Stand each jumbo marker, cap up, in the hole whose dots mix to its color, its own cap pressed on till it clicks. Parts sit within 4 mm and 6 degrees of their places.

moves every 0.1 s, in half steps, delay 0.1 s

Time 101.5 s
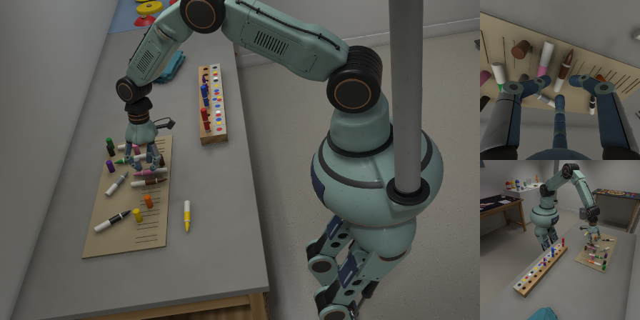C540 R399718511489599492497491400034t500475647i521513647m479512646e467597499

R505538484518472503500
R504522498509486501500
hold
hold
hold
hold
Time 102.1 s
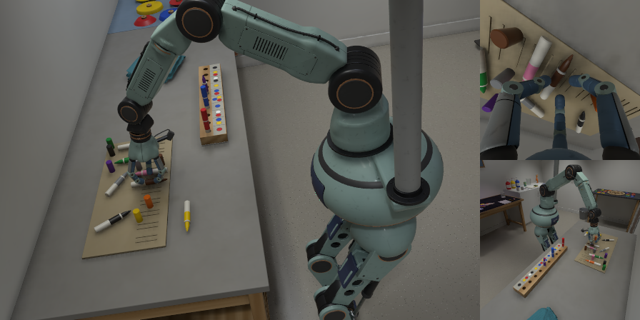C540 R400724509488599499510500400034t500475647i521513647m479512646e466599496

R500512500502502501500
R500522500
R500522500500502500500
R500518500
R500512500
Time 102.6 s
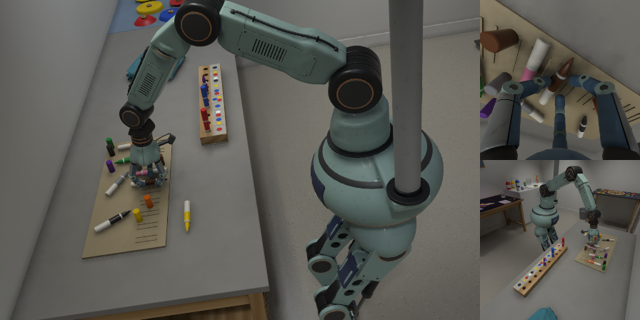C540 R400728509488599499508500400034t500475647i521513647m479512646e464602496

R500506500t500505500i495497500m504498500
Ri496498500
R499506502t500505500i496498500m504498500
Rt500505500i496498500m504498500
R500506500t500500499m504498500
